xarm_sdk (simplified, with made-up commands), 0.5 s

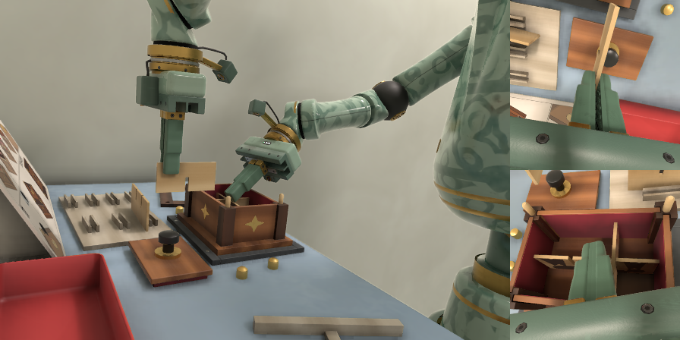R 436 214 73, 21 77 -61, 96 -27 -1, 0. L 450 363 135, 0 -1 -100, -86 51 -1, 3. Base. Camera 100 756 231, 48 -86 -18, -86 -50 9
right.set_servo_cartesian([436.1, 214.5, 73.1, -179.4, -52.6, 73.7])
right.set_gripper_position(0)
left.set_servo_cartesian([449.6, 363.0, 134.9, -179.7, -0.2, -120.6])
left.set_gripper_position(20)
base.move(0.0, 0.0, 0.0)

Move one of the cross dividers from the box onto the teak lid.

right.set_servo_cartesian([436.3, 213.2, 67.1, -179.4, -51.8, 73.7])
right.set_gripper_position(1)
left.set_servo_cartesian([431.6, 416.6, 90.3, -179.7, 0.0, -120.6])
left.set_gripper_position(0)
base.move(0.0, -0.1, 0.0)
